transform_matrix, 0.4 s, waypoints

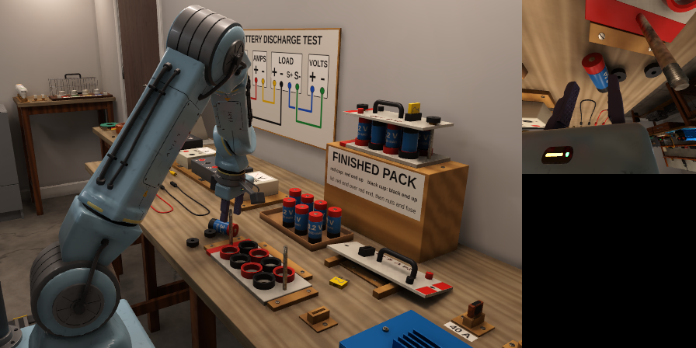R 434 235 59, -7 14 -99, -89 -45 0, 44. Camera -21 -648 467, 51 81 -29, 85 -53 0
matrix: 0.446 -0.892 -0.070 0.434 -0.881 -0.451 0.140 0.235 -0.156 0.000 -0.988 0.059; gripper: 0.044

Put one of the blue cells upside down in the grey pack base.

matrix: 0.449 -0.888 -0.093 0.434 -0.869 -0.459 0.185 0.238 -0.208 -0.002 -0.978 0.054
